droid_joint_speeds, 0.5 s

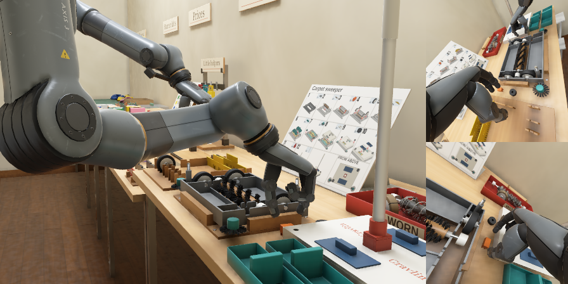R joints -2 24 -37 107 -12 -67 56, 490 -162 875, 0 0 -100, 98 -19 0, 21, tips 17 20 124, 26 72 125, 6 44 75, -13 41 66. L joints 13 89 -45 128 69 -28 -1, 449 261 972, -1 0 -100, -68 73 1, 52, tips 16 -12 123, 27 -81 125, 6 -81 124, -13 -40 67. Torso joints 796. Base. Camera 84 -846 1130, 34 92 -16, 94 -35 0

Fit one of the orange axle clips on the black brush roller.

[-0.01, -0.10, -0.02, -0.19, -0.15, 0.05, 0.17, 0.80, 0.000, 0.006, 0.000, 0.000, -0.004, 0.000, 0.000, 0.000, 0.000, 0.000, 0.000, 0.000, 0.00, 0.00, 0.00, 0.00, 0.00, 0.00, 0.00, 0.45, 0.000, 0.000, 0.000, 0.000, 0.000, 0.000, 0.000, 0.000, 0.000, 0.000, 0.000, 0.000, 0.000, 0.000, 0.000, 0.000]
